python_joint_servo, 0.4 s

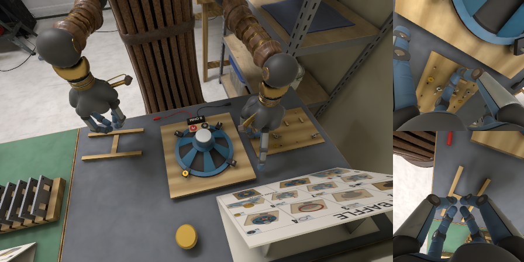R joints 9 -19 4 120 1 -101 28, 382 -313 103, 0 0 -100, 76 -64 0, 17, tips 0 -18 179, 18 0 179, 0 18 178, -18 0 179. L joints -17 7 8 84 -1 -91 74, 583 149 26, 0 0 -100, -42 -91 0, 0, tips 0 9 179, 133 0 167, 0 -8 179, -135 0 167. Torso joints 623. Base. Camera 860 -173 621, -53 18 -83, 39 92 -4
right.servo_j([0.149, -0.330, 0.063, 2.102, 0.021, -1.769, 0.496])
right.gripper.move(0.017)
right.move_thumb(0.000, -0.018, 0.179)
right.move_index(0.018, 0.000, 0.179)
right.move_middle(0.000, 0.018, 0.178)
right.move_ring(-0.018, 0.000, 0.179)
left.servo_j([-0.298, 0.121, 0.135, 1.474, -0.013, -1.590, 1.299])
left.gripper.move(0.000)
left.move_thumb(0.000, 0.009, 0.179)
left.move_index(0.133, 0.000, 0.167)
left.move_middle(0.000, -0.008, 0.179)
left.move_ring(-0.135, 0.000, 0.167)
torso.move(0.623)
base.move(0.000, 0.000, 0.000)

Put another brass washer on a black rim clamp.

right.servo_j([0.149, -0.331, 0.063, 2.104, 0.021, -1.769, 0.496])
right.move_middle(0.000, 0.018, 0.179)
left.servo_j([-0.300, 0.122, 0.130, 1.509, -0.013, -1.627, 1.281])
left.move_thumb(0.000, 0.003, 0.176)
left.move_index(0.123, 0.000, 0.174)
left.move_middle(0.000, 0.000, 0.175)
left.move_ring(-0.130, 0.000, 0.170)
